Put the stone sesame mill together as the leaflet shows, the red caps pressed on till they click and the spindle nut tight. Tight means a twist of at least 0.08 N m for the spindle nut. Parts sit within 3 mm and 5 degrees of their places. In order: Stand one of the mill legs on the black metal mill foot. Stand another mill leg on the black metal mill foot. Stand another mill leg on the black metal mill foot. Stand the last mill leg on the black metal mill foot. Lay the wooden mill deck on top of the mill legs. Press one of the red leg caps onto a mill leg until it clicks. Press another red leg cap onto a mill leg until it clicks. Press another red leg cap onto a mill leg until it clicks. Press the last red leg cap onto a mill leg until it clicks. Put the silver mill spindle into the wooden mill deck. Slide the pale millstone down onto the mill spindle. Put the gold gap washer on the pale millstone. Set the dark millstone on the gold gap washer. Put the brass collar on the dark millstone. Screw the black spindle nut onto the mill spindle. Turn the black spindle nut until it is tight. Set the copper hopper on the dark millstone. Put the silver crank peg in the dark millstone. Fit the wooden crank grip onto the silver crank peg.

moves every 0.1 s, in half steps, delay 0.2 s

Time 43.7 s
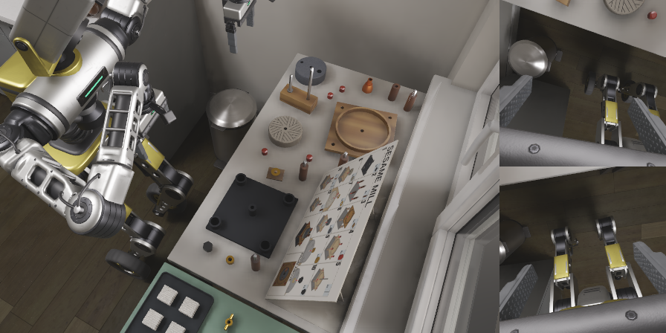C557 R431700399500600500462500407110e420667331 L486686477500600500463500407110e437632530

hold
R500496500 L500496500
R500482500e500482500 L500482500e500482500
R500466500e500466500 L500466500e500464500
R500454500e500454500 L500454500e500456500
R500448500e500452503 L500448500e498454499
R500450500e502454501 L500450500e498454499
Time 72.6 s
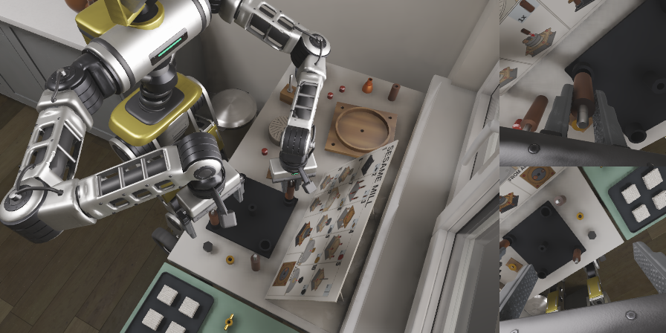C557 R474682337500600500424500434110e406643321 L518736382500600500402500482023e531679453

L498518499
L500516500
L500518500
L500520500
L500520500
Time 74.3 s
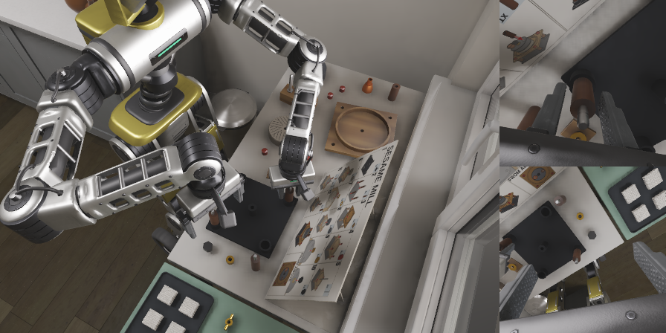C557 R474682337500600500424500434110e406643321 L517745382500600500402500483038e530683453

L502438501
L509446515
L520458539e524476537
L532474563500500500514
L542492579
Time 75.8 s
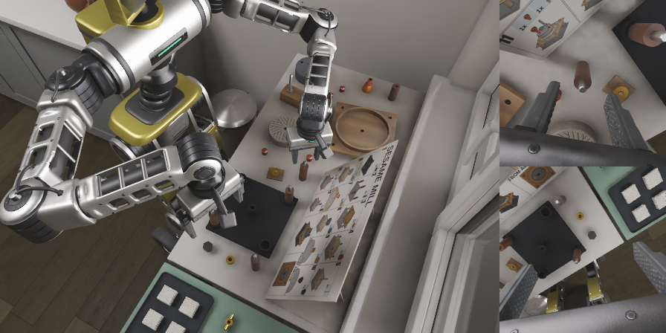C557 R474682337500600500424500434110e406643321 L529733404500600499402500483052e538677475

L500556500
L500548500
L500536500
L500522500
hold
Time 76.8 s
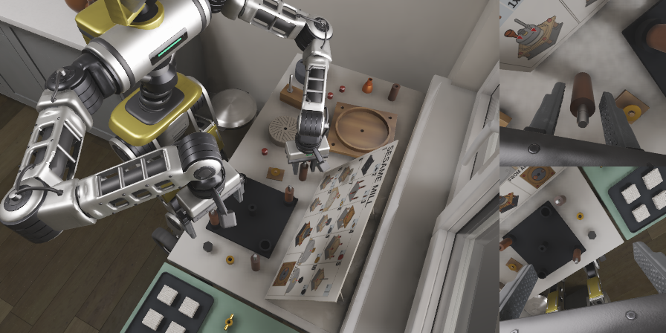C557 R474682337500600500424500434110e406643321 L529747404500600500402500483041e536683475

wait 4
L497472500500506500500
L487444500500514500500e512472497
R500500500 L458444495500522500500
L427462493503530500500
L407474493503532500500
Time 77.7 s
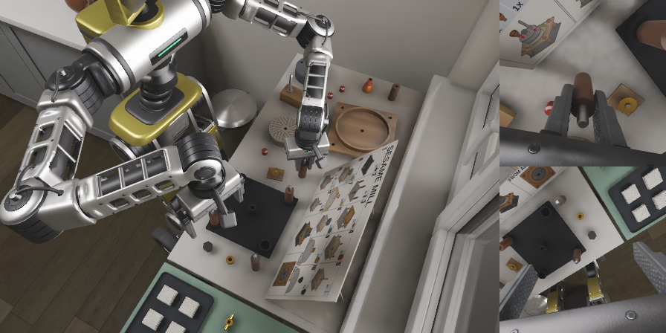C557 R474682337500600500424500434110e406643321 L528741403500600499401500487023e537680475

L401478491500532500500
L401480491499532502500
L401482491502532501500
L401486491502532501500
L406492490500532500500
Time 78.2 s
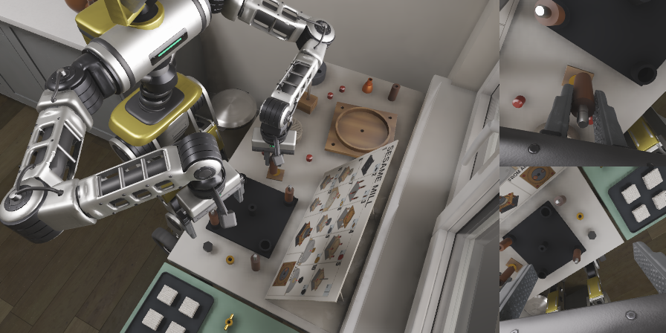C557 R474682337500600500424500434110e406643321 L504734402500600500401500517023e536680466

L431514494500528500500
L457532497499522502500
L481526498499512502500
hold
L500502500
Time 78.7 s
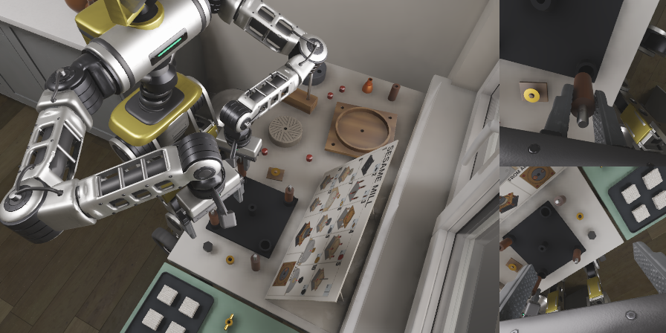C557 R474682337500600500424500434110e406643321 L484734400501600500409500541023e530684454

hold
hold
hold
L500506500
L503512500
L503516500499500502500
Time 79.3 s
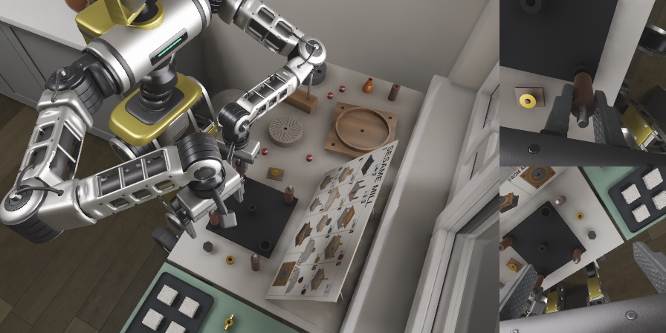C557 R474682337500600500424500434110e406643321 L483736400500600500410500544023e530684454

L500516500
L500518500
L500520500e500500500
L500522500
L500518500
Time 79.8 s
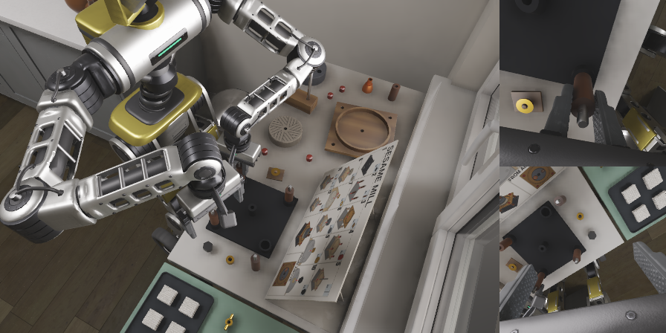C557 R474682337500600500424500434110e406643321 L483741400499600499410500544023e529686456

L500512500
L500504500
hold
hold
L500502500500500500515
hold
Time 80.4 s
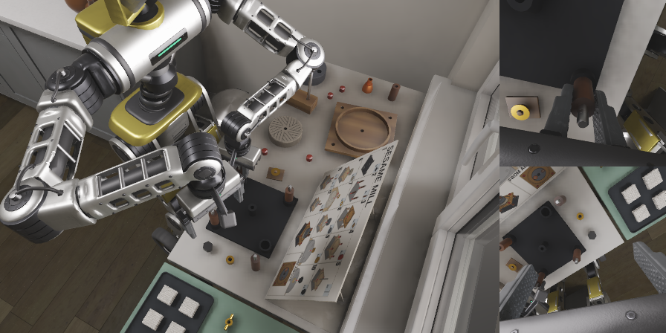C557 R474682337500600500424500434110e406643321 L483744400499600499410500544023e529687456

hold
hold
R507516501500506500460 L500484500
R520546498500514500460 L500460500
R531574496500522500460 L500442500
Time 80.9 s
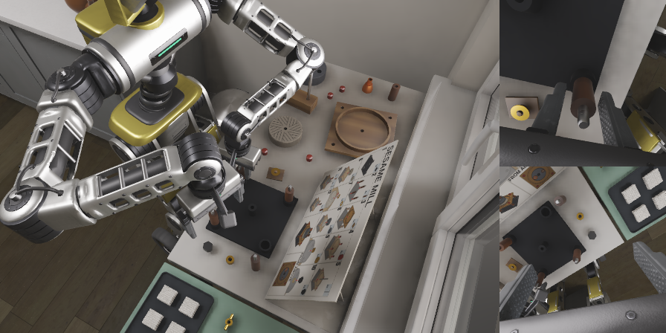C557 R474682337500600500424500434110e406643321 L483745400499600499410500544038e529687456

R538592494500528500475e529526502 L500436500
R539600495500530500500 L512434507500496500500
R542600495500532500500 L534436519500490500500
R542600495500532500500 L555448533500484500500
R542600495498532499500 L572468544500484500500
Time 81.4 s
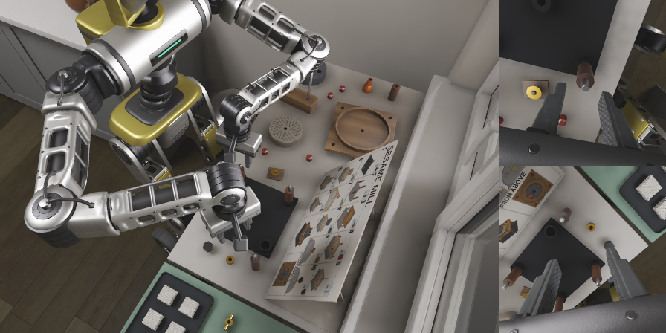C557 R484705335499600500411499454052e412649322 L485728401500600499409500542038e532681455

R537596496500530497500 L583480550503484500500
R530590498500528497500 L586486552503484500500
R520566498500520500500 L578498546500484500500
R508530499 L566514539500484500500
L545518527500488500500
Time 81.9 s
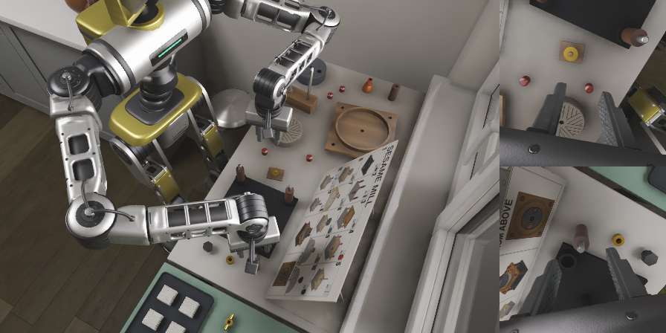C557 R493731334499600500402499481052e422661325 L506721413500600499404500527038e539674474

R498498499500500497500 L520510513501494498500
hold
hold
hold
R500524500
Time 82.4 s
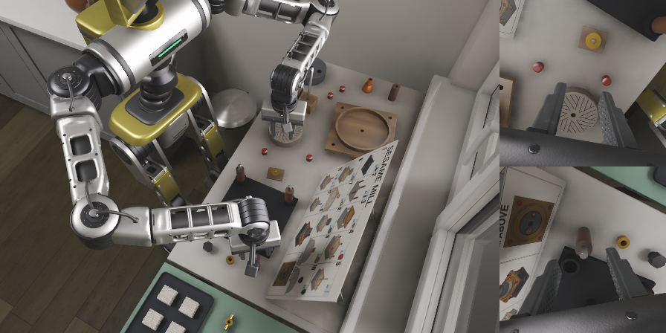C557 R493733334500600500402500482052e423663325 L513723418500600500402500520038e540674485

R498550499
R497558500
R500552500
R499542502
R500528500
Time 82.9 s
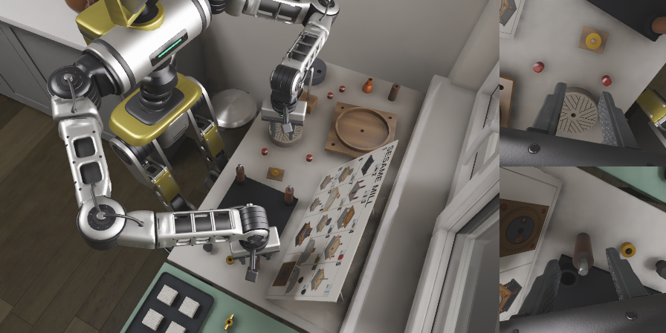C557 R493742334500600500402500482052e424667326 L513723418500600500402500520038e540674485

R500514500
hold
R500500500
R500500500500500500460
R500500500500500500460
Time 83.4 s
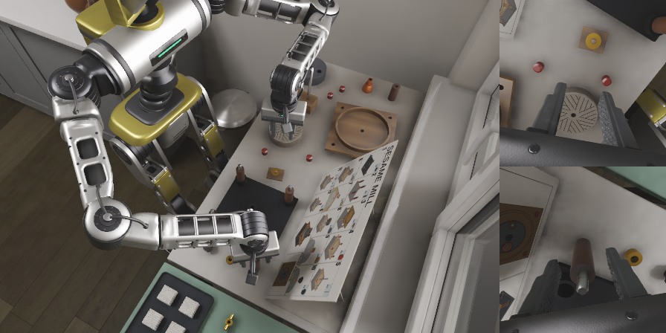C557 R493748334500600500402500482052e425670327 L513723418500600500402500520038e540674484

R500500500500500500460
R500500500500500500490
R500500500500500500490
R500500500500500500490
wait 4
R503476505
R508452516
R519444538
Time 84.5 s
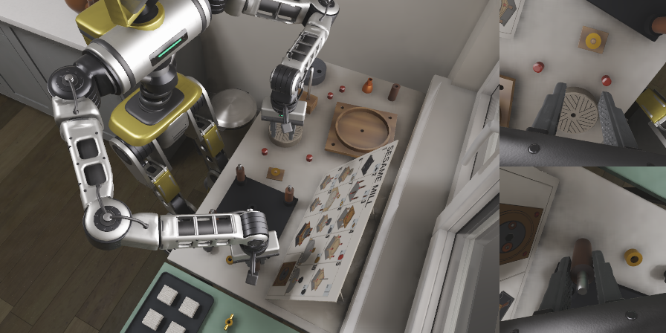C557 R493748334500600500402500482023e425670327 L513723418500600500402500520038e540674484

R528452558
R530472556
R521494542
R511502521
R502502507
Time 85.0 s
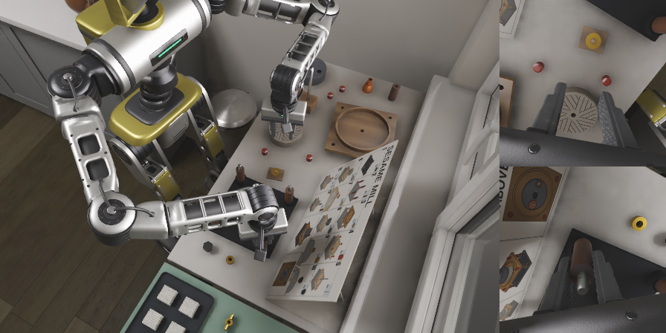C557 R499736345500600500402500482023e430666328 L513723418500600500402500520038e540674484

hold
hold
R500506497
R498514496
R500516497
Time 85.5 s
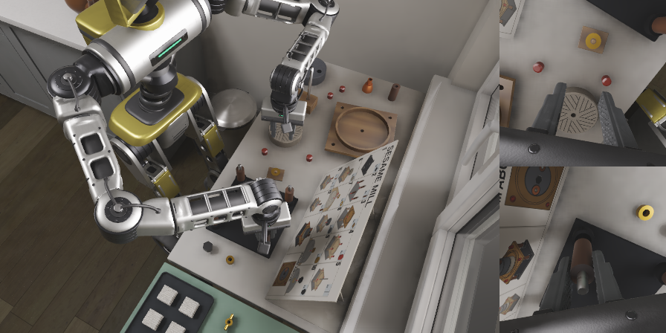C557 R500737347500600500402500482023e432666329 L513723418500600500402500520038e540674484

R498516499
R500518500
R500520500
R500522500
R500520500
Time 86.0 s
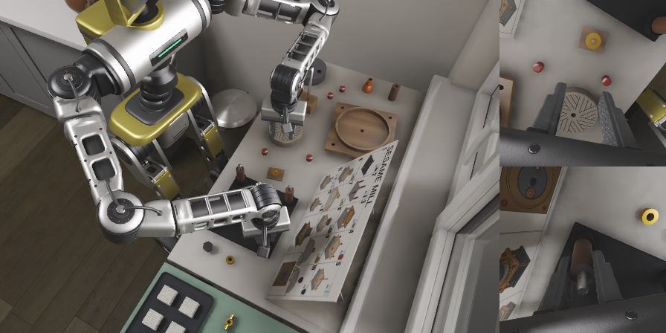C557 R500741347500600500402500482023e432668330 L513723418500600500402500520038e540674484

R500512500
R500504500
hold
hold
R500500500500500500515
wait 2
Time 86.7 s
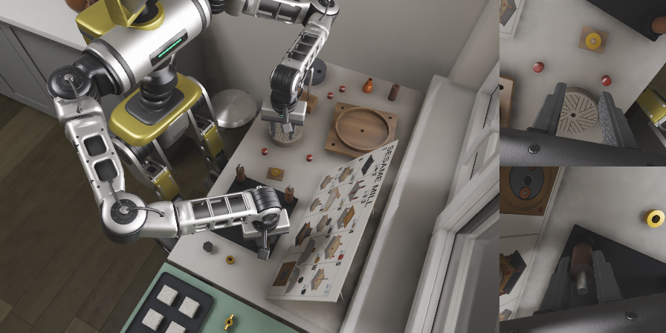C557 R500745347500600500402500482023e432670331 L513723418500600500402500520038e540674484

hold
R500488500 L514500508500500500495
R500464500 L536500526500502500500e500484538
R500444500 L556502542e499478563
R500438500 L572502551500504500500
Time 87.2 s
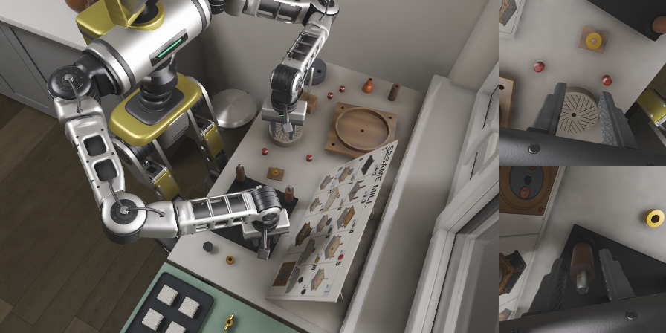C557 R500744347500600500402500482038e432670330 L514723418500600500402500520033e540674486

R497432490500504500500 L581502556500506500500
R492424478500510500500 L582502557
R484422462500514500500 L580502557500504500500
R480424448502516501500 L580502557500504500500
R477428441500516503500 L581504556501504498500
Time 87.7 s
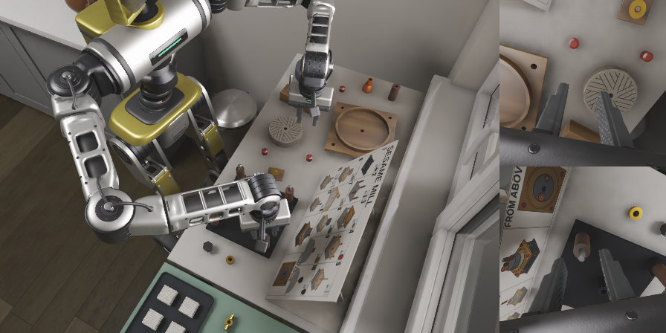C557 R499726345501600500401500486038e429661327 L534724432500600500403500524033e538668504

R475430437499516502500 L581508556501506498500
R476440440500516500500 L570520550
R478456447500518500500 L553534539500504500500
R485474460500514500500 L533534523
R493490479 L515518510501502498500
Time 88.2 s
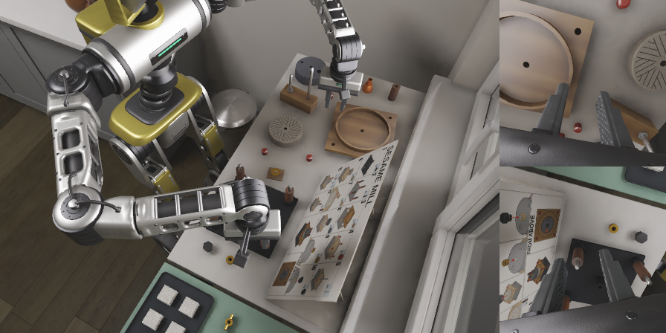C557 R492707329500600500400500501038e420653324 L555726446500600500404500528033e534664515

R498498496
hold
hold
hold
L500532500
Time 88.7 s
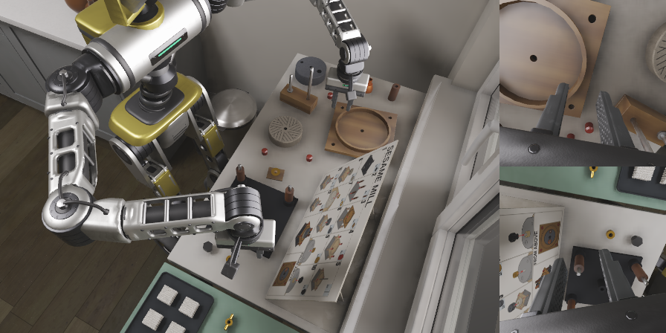C557 R490703324500600500400500507038e418651323 L559731450500600500405500530033e534665516

L500566500
L500582500e502522484
L498578499e502520484
L500562500
L500542500
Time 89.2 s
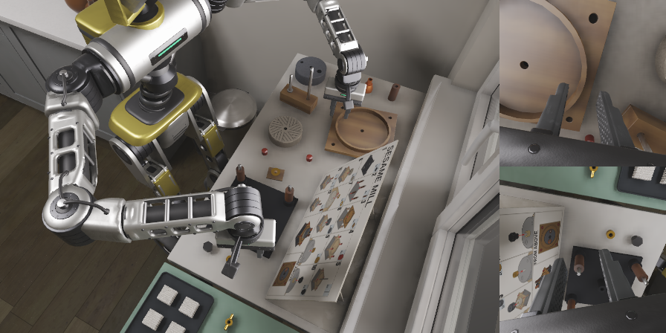C557 R490703324500600500400500507038e418651323 L559742450500600500405500530033e534669514

L500520500
hold
hold
L500500500499500502467
hold
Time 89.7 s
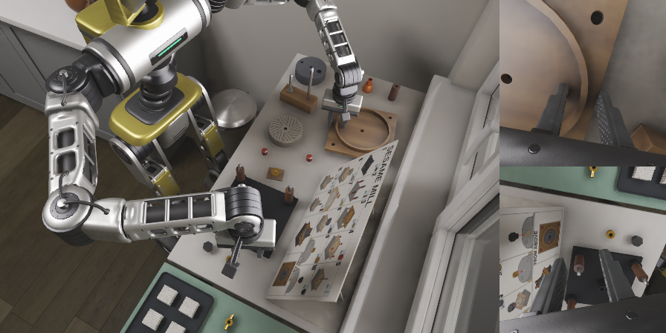C557 R490703324500600500400500507038e418651323 L559752449500600500405500530033e534672512

L500500500500500500500
hold
hold
hold
L496482505
L493466509
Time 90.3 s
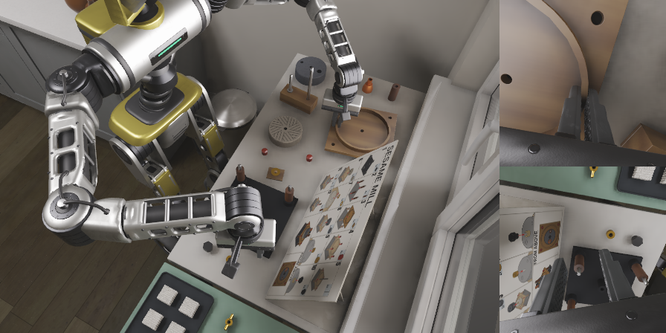C557 R490703324500600500400500507038e418651323 L559752449500600500404500530006e534672512

L488454519
L479450527
L484448520
L495446506
L503430500
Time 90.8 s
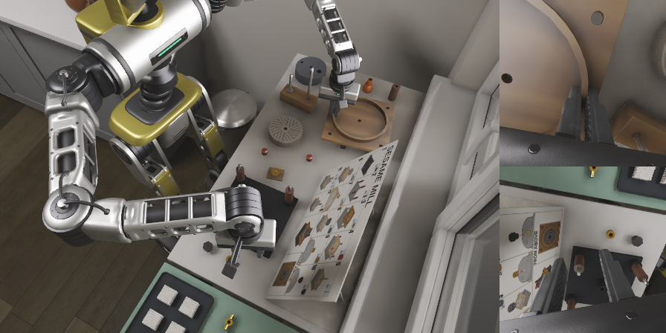C557 R490703324500600500400500507038e418651323 L556744454499600500405499530006e532668518

L501410498500502497500
L500396500500504497500
L500392500
L501390498500504500500
L497392495
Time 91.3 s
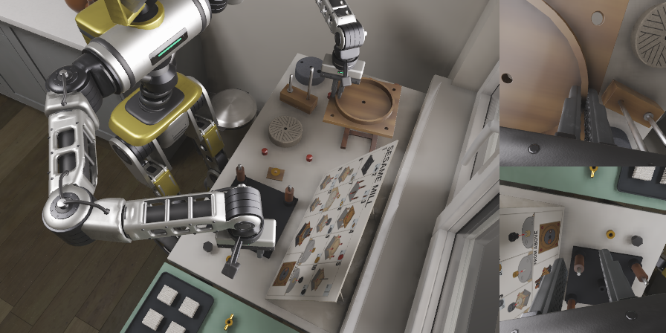C557 R490703324500600500400500507038e418651323 L555720454499600500405499531006e531661522

L483398479500504497500e512478484
L468408463500504497500e519480472
L449434442498506499500e526490454
L433464430e529498444
Re497494500 L428486423500504500500e530500429
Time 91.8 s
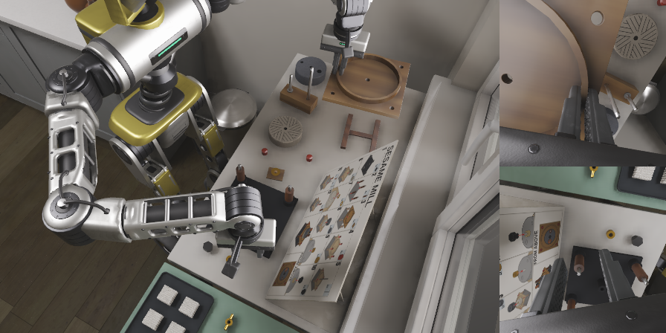C557 R490703324500600500400500507038e418651323 L550693449500600500406499534006e534655518

L428494420498504499500
L426496419498504499500e525492420
L425498421498504499500e519482414
L425498421498504499500e515482410
L425498421498504499500
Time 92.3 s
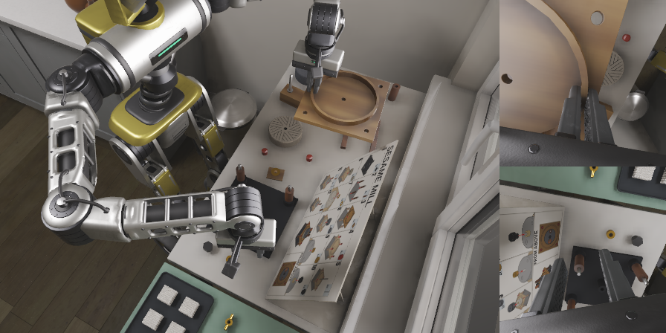C557 R490703324500600500400500507038e418650323 L530691428499600501407499538006e541655499

Re500504500 L426498419498504499500e501476402
L426498419e494476401
L426500422497504498500e485488399
L425508424498504499500e478494402
L433526430498504499500
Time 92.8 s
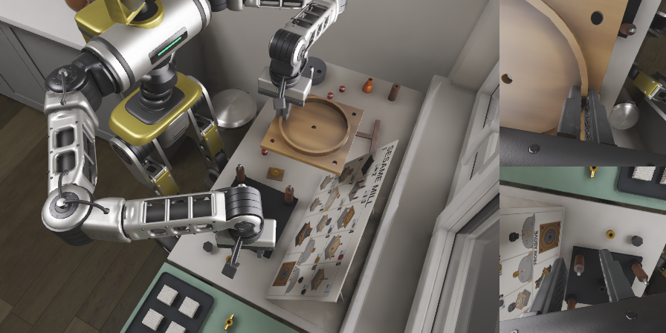C557 R490703324500600500400500507038e418651323 L512691409499600501409499540006e543650472

L444550441498504499500
L467578464498504499500
L487598485498504499500
L492600491
L481588485
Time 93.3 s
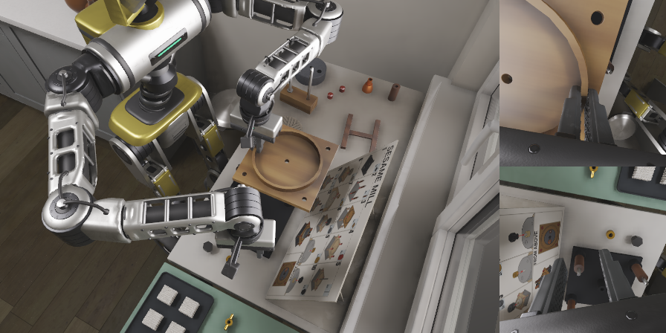C557 R490703324500600500400500507038e418651323 L495702392499600501410499544006e536654451

L459556468
L443528453
L440516450
L448518459
L470510477
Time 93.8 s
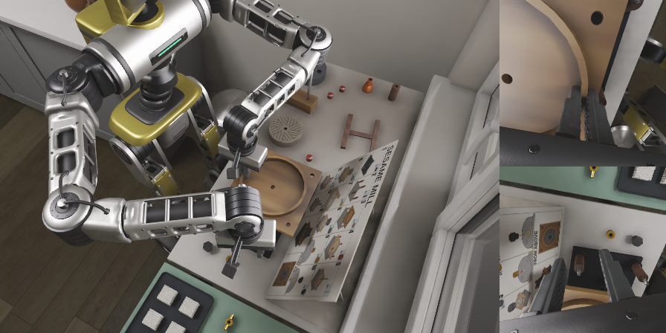C557 R490703324500600500400500507038e418651323 L485722384499600501411499545006e530665442

L491502493
L500498500
hold
L499498502497500498500
L484502510498502496500e500494497
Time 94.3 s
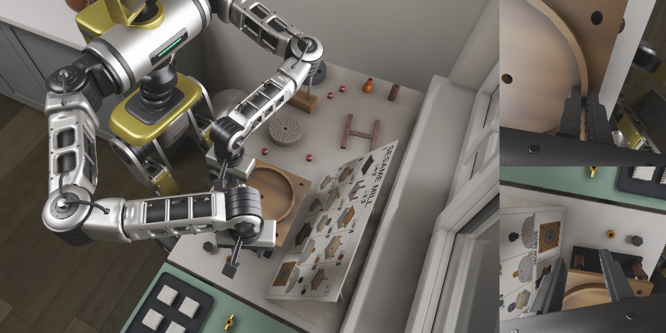C557 R490703324500600500400500507038e418651323 L480724379499600501411499545006e525667436

L468506518498502496500e495498493
L468512515e494508495
L479516511e494508495
L489518507498502499500
L496516502
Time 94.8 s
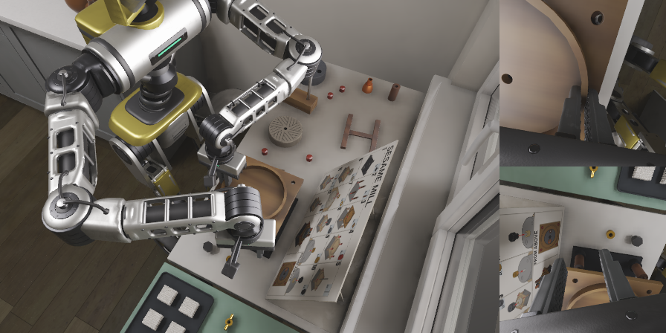C557 R490703324500600500400500507038e418651323 L474727383500600500411500546006e524668435

L500518500
L501520498
L500522500
L500520500500500497500
hold
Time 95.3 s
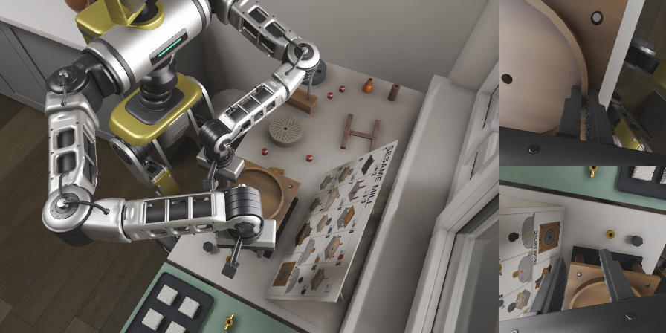C557 R490703324500600500400500507038e418651323 L473732383500600499411500546006e523671435

hold
L502498501
hold
hold
hold
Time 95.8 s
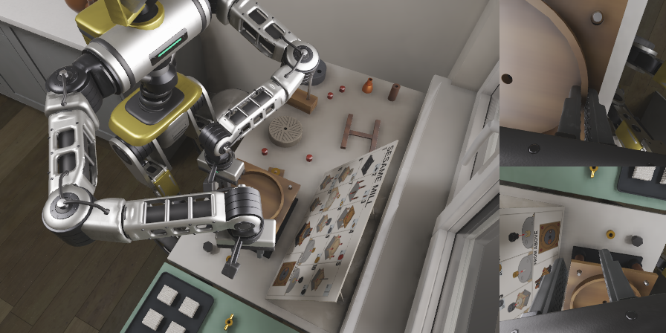C557 R490703324500600500400500507038e418651323 L473735383501600499411501546006e522672435

L500500500500500500515
hold
hold
hold
L500484500500498500500
L500452500500496500500
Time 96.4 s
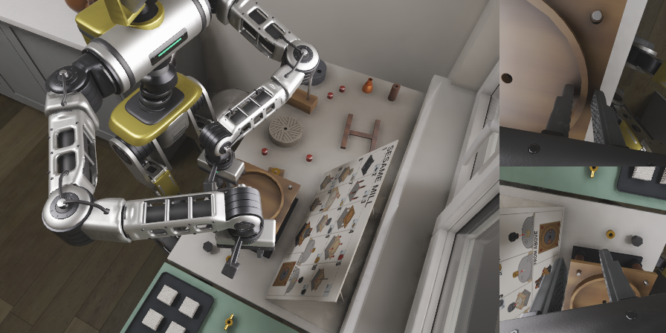C557 R490703324500600500400500507038e418651323 L473735383500600499411500546021e523672435

L502422501500490500524
L505404504500480500500
L518408522500472500500
L542430551500468500500e539464544
L560458573500468500500e553474572
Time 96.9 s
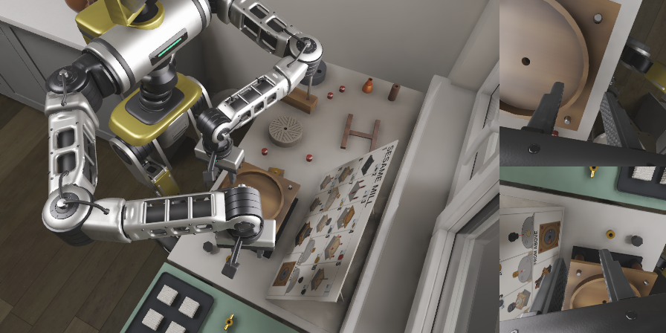C557 R490703324500600500400500507038e418651323 L474719383500600499408501539045e524665435

L568480581502470501500
L570494586502472501500
L572500587502474501500
L572502587502474501500
L572502587502472501500
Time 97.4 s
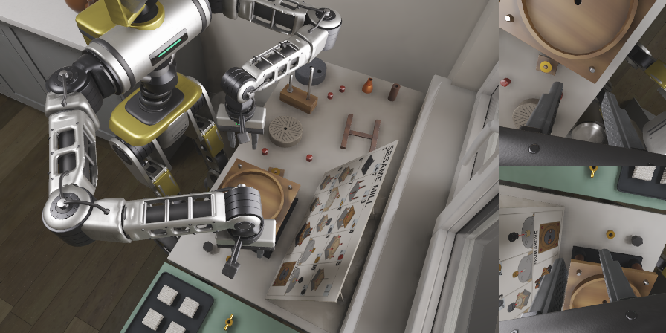C557 R490703324500600500400500507038e418651323 L489708402501600499401501511045e537660455

L572502587501474498500
L570502586501474498500
L570502586502474501500
L572500587502474501500
L572500587501474498500e466478618
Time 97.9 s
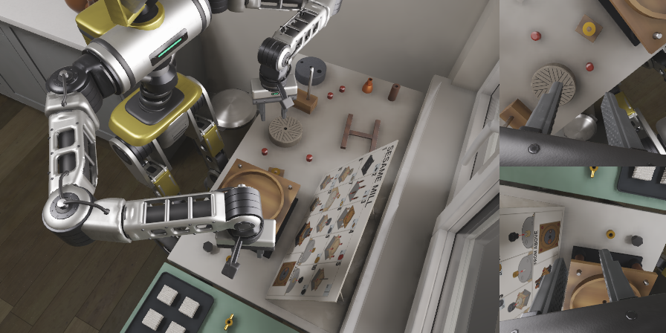C557 R490703324500600500400500507038e418651323 L507709423501600499401501489045e543660489

L570500586501474498500
L570500586502474501500
L570502586502472501500
L572502587501472498500
L572500587501474498500
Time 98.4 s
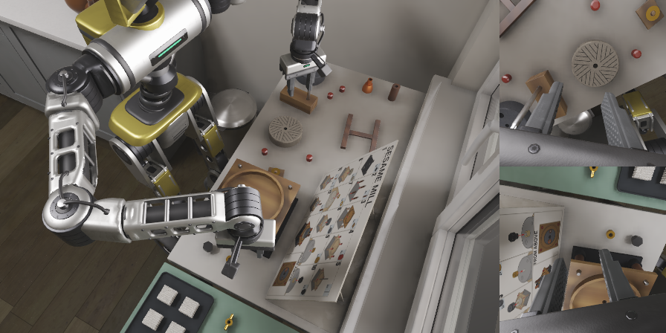C557 R490703324500600500400500507038e418651323 L526709446500600499407500464045e533656521

L571500584500474500500
L571502584500472500500
L568518581501470498500
L560540575501468498500
L548566558502468501500
